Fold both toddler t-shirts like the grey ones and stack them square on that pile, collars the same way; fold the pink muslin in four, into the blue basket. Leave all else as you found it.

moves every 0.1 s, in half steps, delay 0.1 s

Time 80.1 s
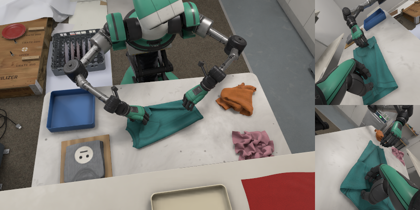C558 R482770393500600500598500521033t515523624i521571626m504571625r487571622l473574609e403737443 L548756409500600500589500545016t515469624i521438626m504438626r487438622l472436610e612732486

R503498501t500503500i500498500r500495500l500495500
R504498503t501514497i500493499m500495499r500497500l500496500
Rt502526492i499487496m500492498r500496500
R503500501t503529488i499484495m501491497r500497500l500497500
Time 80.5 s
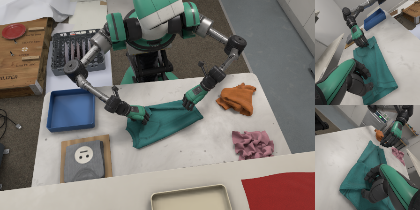C558 R483770393500600500598500521024t515528624i521566625m504568625r487566622l472568610e403737443 L548756409500600500589500545016t515469624i521438626m504438626r487438622l472436610e612732486

R503500501t502521491i499488496m501492498r500496500l500496500
R503500501t502512495r500496500
R503498501i500490497l500497500
R503498501t502510496i500489496m500496499r500497500l500497500
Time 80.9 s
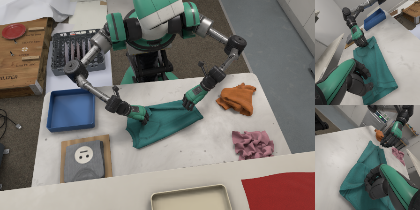C558 R483770393500600500598500521000t516549618i520559623m505560623r487561622l472563610e403737443 L548756409500600500589500545016t515469624i521438626m504438626r487438622l472436610e612732486

R503498501t502511495i500487496m500495499r500497500l500497500
R503500501m500495499r500497500l500497500
R503500501t502511495i499486495m500495499r500497500l500497500
R503500501t502512495i499486495m500495499r500497500l500497500
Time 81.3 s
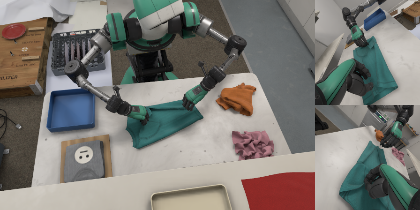C558 R484770393500600500598500521000t516550618i521558624m505557623r487558622l472560610e404737443 L548756409500600500589500545016t515469624i521438626m504438626r487438622l472436610e612732486

R503498501t503513494i499485495
R503498501t503514493m500494498r500498500l500498500
R504498503t503515492i499484493m500493497r500498500l501498500
Rt503516492i498484493r500498500
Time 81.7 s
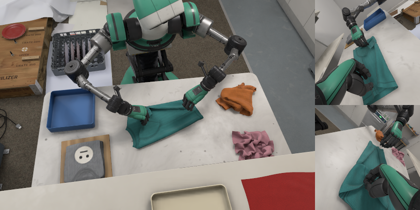C558 R485770393500600500598500521000t516550619i522557625m504556624r487555622l472557610e404737442 L548756409500600500589500545016t515469624i521438626m504438626r487438622l472436610e612732486

Ri498483493r500498500l500498500
R500500500m501494498
hold
Rm501493498r500499500
Rt503517491m500493497l500499500
Ri499483493
Rr500499500
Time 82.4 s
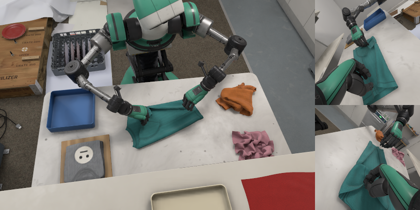C558 R485770393500600500598500521000t515550619i521557625m504555624r487552622l472554610e404737442 L548756409500600500589500545016t515469624i521438626m504438626r487438622l472436610e612732486

R500498500i498482493
R500494500m501493497
R501490497t503518491l501499500
R504486494i500482492m501493497r500499500
R505480491
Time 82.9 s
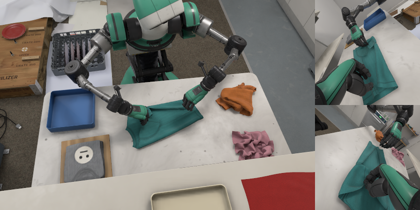C558 R485769393500600500598500521000t515550620i520556626m504554624r487551622l472553610e404737442 L548756409500600500589500545016t515469624i521438626m504438626r487438622l472436610e612732486

R504478489t504519490i499481492m500492497l500499500
R502478490r500499500
R503482492
R503488496l500499500
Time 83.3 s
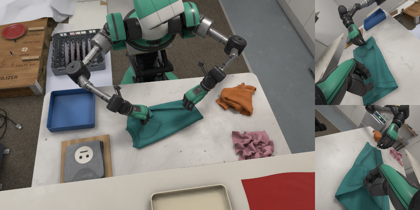C558 R486765391500600500598500521000t515551620i520557626m503553624r487550622l473552610e407736440 L548756409500600500589500545016t515469624i521438626m504438626r487438622l472436610e612732486

Ri501480492
R500498500m502493497
Rr500499500
Rm501493497
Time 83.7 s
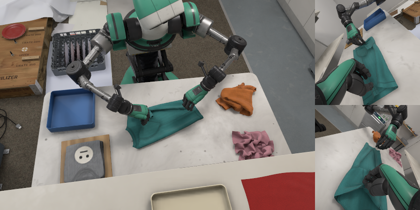C558 R486763390500600500598500521000t516553619i525551625m503552624r487549622l473551610e408735440 L548756409500600500589500545016t515469624i521438626m504438626r487438622l472436610e612732486

Rt503511494i495492496l500499500
hold
Rr500499500
Ri497490495m501496498
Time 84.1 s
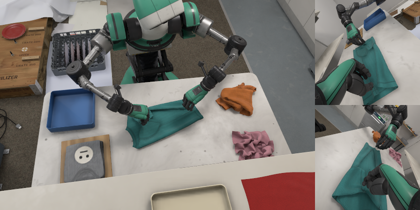C558 R486763390500600500598500521000t514559617i522547623m504549623r487548622l472550610e408735440 L548756409500600500589500545016t515469624i521438626m504438626r487438622l472436610e612732486

Ri498489495r500503500l500503500
R496500502501500497500t504504497i500494497m501499499r500506500l500505500
R492498502501498493500t504486504i501507501m500507500r500512501l499512500
R487498502501498488500t502472508i502520502m500520503r500515500l499520500
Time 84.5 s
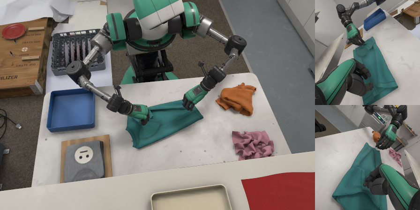C558 R486763390501600500598499521000t513559617i520546622m503550624r487550622l473552610e407735440 L548756409500600500589500545016t515469624i521438626m504438626r487438622l472436610e612732486

R483500501502498486500t500465509i503526502m499521502r500518500l500514500
R479500501505496482500t499465510i503524503m500518503r500512499l501512499
R477500502506496480500i503523505m500512502r500508500l501506499
R478500504507496477500t501485501i500508501m501504500
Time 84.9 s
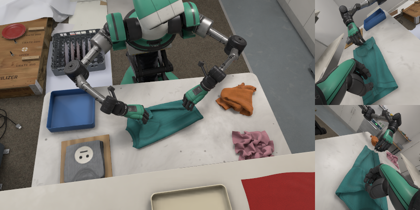C558 R483763391511599503597489523017t513535623i523565624m503568625r487569622l472570610e404737443 L548756409500600500589500545016t515469624i521438626m504438626r487438622l472436610e612732486

R479500503507494477500t501494500i499502501l500502500e484506517
R483500501505494478500i498501501
R485502501505496478500t501499500
R487502502507496477500i499499500
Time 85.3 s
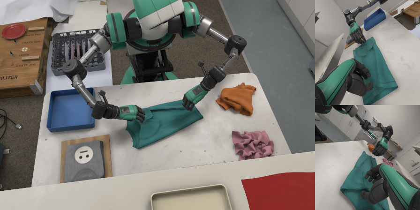C558 R479763391528596508592471526037t513521625i523573625m504572625r487572622l472574609e400739446 L548756409500600500589500545016t515469624i521438626m504438626r487438622l472436610e612732486

R491502500507496477500
R494506501506494480500t501501500i499499500
R496512502505494482500
R498518501504496485500
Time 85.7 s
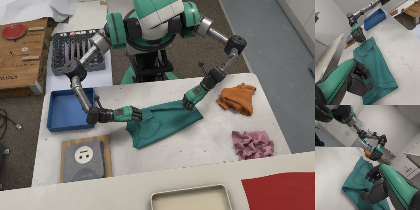C558 R477764391543589513585455527036t514521625i522572625m504572625r487572622l472574609e400742448 L548756409500600500589500545016t515469624i521438626m504438626r487438622l472436610e612732486

R498520501505496487500
R501514502504496489500
R506506504
R514502507
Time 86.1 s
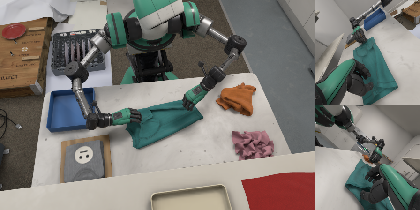C558 R477767392552584517579445528036t515522625i521572625m504572625r487572622l472574609e401746448 L548756409500600500589500545016t515469624i521438626m504438626r487438622l472436610e612732486

R520500508
R524500509
R524498509
R520498508
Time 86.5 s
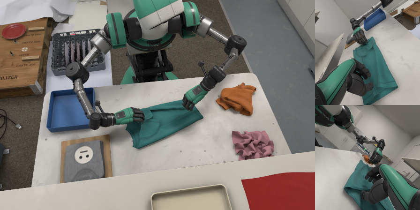C558 R481768393552584518579445528036t515522625i521572625m504572625r487572622l472574609e401747448 L548756409500600500589500545016t515469624i521438626m504438626r487438622l472436610e612732486

R514498507
R509500505
R503500501
hold
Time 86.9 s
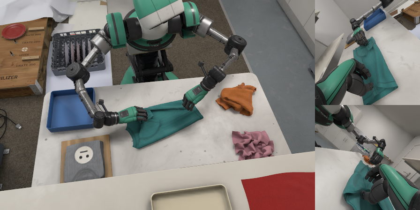C558 R485768395552584518579445528036t515522625i521572625m504572625r487572622l472574609e402747448 L548756409500600500589500545016t515469624i521438626m504438626r487438622l472436610e612732486

R500498500
Rt500502500i500498500m500499500r500498500l500499500
Rt500503500r500494500l500494500
Rt501508498i500496499m501498499
Rt500501500i500498500m500497500r500499500l500499500
Rt500505499i500497500m500498500r500498500l500497500
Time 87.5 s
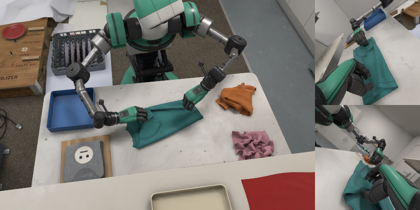C558 R485767395552584518579445528031t515525624i521570625m504571625r487567622l472570609e402747448 L548756409500600500589500545016t515469624i521438626m504438626r487438622l472436610e612732486

Rt500497501i500501501m500500501r500499500l500499500
Rt500501500i500497500m500497500r500499500
Rt500504499i500497499m500498499r500497500l500497500
Rt500499500i500498500m500499500r500499500l500499500
Rt500501500i500499500m500499500r500498500l500498500
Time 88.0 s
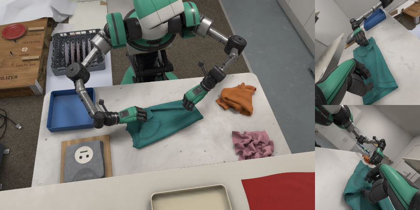C558 R485767395552584518579445528023t515529624i521566625m504567625r487565622l472567609e402747448 L548756409500600500589500545016t515469624i521438626m504438626r487438622l472436610e612732486

Rt500506499i500496499m500498500r500497500l500497500
Rt500501500i500497500m500497500r500499500l500499500
Rt500501500m500499500r500497500l500497500
Rt500497501i500502501r500500499l501500500
Rt500500501i500499500m500499500r500499500l500499500
Rt501507499i500496499m500497500r500497500l500497500
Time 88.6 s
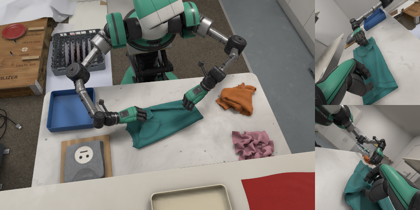C558 R485767395552584518579445528021t515529624i521564625m504566625r487562621l472564609e402747448 L548756409500600500589500545016t515469624i521438626m504438626r487438622l472436610e612732486

Rt500502500i500498500r500501500l500501500
Rm501500500r500498500l500498500
Rt500504499i500498499m500499499r500497500l500497500
Rt501512497i500494498m500497499l500496500
Rt501516495i500492498m500496499
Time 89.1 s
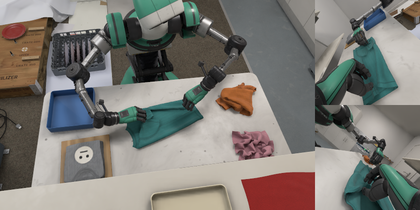C558 R485768395552584518579445528015t515532624i521561625m504564625r487560622l472562609e402747448 L548756409500600500589500545016t515469624i521438626m504438626r487438622l472436610e612732486

Ri500494498
Ri500496499m500497499r500499500l500499500
Rt501504499i500496499r500498500l500498500
hold
Rt501505499m500499500
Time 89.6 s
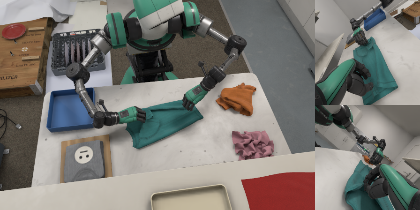C558 R485767395552584518579445528000t516545620i521555624m504558623r487557622l472558609e402747448 L548756409500600500589500545016t515469624i521438626m504438626r487438622l472436610e612732486

Ri499495498m500498500r500499500l500499500
Rt501505498r500498500l500499500
Rt501506498i499494498l500498500
Rm500499500
hold
Ri500493498m500499500r500499500
Rm500499500l500499500
hold
Rt501507497i499493498m500499500r500499500
hold
R501498497m500499500e498492496
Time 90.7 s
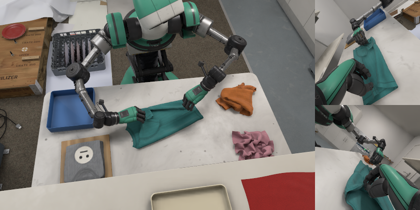C558 R485768395552584518579445528000t515546621i521555625m504555623r487553622l472555609e402747448 L548756409500600500589500545016t515469624i521438626m504438626r487438622l472436610e612732486

R502496495i500492497r500499500l500499500
R503494492499500503500m500499500
R505492487500500504500
R507492481500500504500
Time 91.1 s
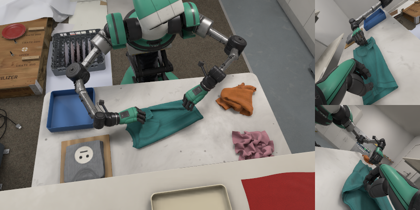C558 R485767393551584518580446528000t515546621i521555625m504555624r487552622l472554609e402746446 L548756409500600500589500545016t515469624i521438626m504438626r487438622l472436610e612732486

R508492480498500505500
R508494479498500505500t500491504i500501501m500502502r500499500l501499500
R506496484t500496504i500497501m500498502r500495500l501495500
R502500495499500503500t500497503m500497501
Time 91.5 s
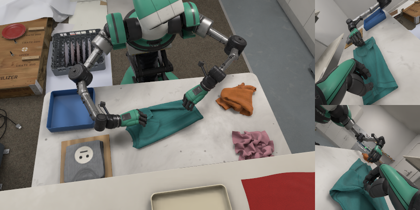C558 R487766389548586517581449529000t515543623i521555625m504555625r487551622l472553609e407745443 L548756409500600500589500545016t515469624i521438626m504438626r487438622l472436610e612732486

Rt500504501i500494500m500495500l500496500
Rt500504498i499496498m500499499r500500499l500499500
Rt501512496i499493497m500498499r500499500
Rt502519493i499490496m500495498
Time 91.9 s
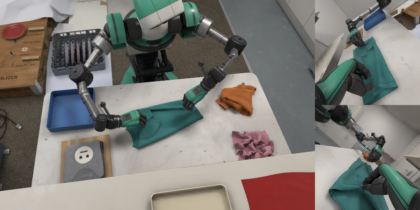C558 R487766388547587517582450529000t514541625i521551626m504552625r487547621l472549609e408745442 L548756409500600500589500545016t515469624i521438626m504438626r487438622l472436610e612732486

Rt503521492i499490496r500499500
Rt502506498i500498499m500499500r500504500l500504500
Rt502499499i500502500
hold
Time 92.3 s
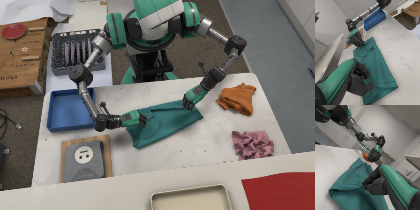C558 R487766388547587517582450529000t513542625i521549625m504550625r487548621l473551609e408745442 L548756409500600500589500545016t515469624i521438626m504438626r487438622l472436610e612732486

Rt501502499
Rt501505499i500501500
Rt501506499m500499500
Rt501505499
Rt501504499
Rt501503499i501502500m501500500
R499498503499500503500t501497500i501508502m500506501r500506501l499506501
R497496504498500505500t501483501i501520503m500517502r500514501l498518502
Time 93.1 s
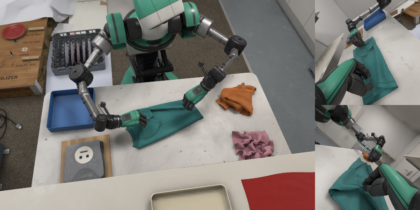C558 R487766388547587517582450529000t513540625i521549625m504550625r487551622l472553609e408745442 L548756409500600500589500545016t515469624i521438626m504438626r487438622l472436610e612732486

R495492504497500508500t501476500i502528501m500526501r500525501l498525501
R494490505496500511500t501475500i500527500m500520500r500525499l500519500
R493488508495502513500t500485498m500512498
R491490509494502516500t500493499i499509498m500507499l502507498
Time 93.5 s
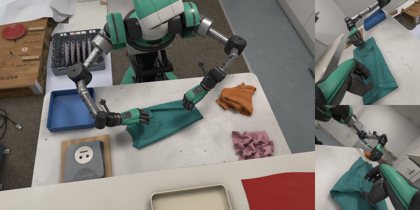C558 R486764389541590515585457530044t514516625i522576627m504575626r487577622l471577611e407743442 L548756409500600500589500545016t515469624i521438626m504438626r487438622l472436610e612732486

R493490508493502519500
R495492509493502519500t501500500i499501499
R495494509495500518500
R495496509494500516500
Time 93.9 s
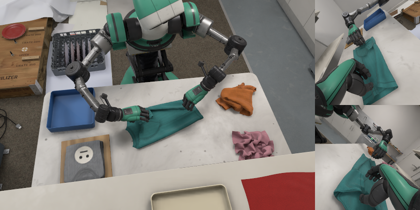C558 R484763391529595509590470530053t515513624i521581626m504580626r487581622l472583609e404740443 L548756409500600500589500545016t515469624i521438626m504438626r487438622l472436610e612732486

R497496508494502516500
R497498508495502518500
R498500510495500518500
R500502509494500516500
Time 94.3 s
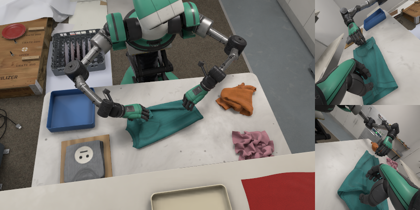C558 R482763392516599505594483531052t515513624i521581625m504580626r487581622l472583609e404738443 L548756409500600500589500545016t515469624i521438626m504438626r487438622l472436610e612732486

R500506509494502516500
R502508508495502518500
R501510506496502515500
R502512504496502511500
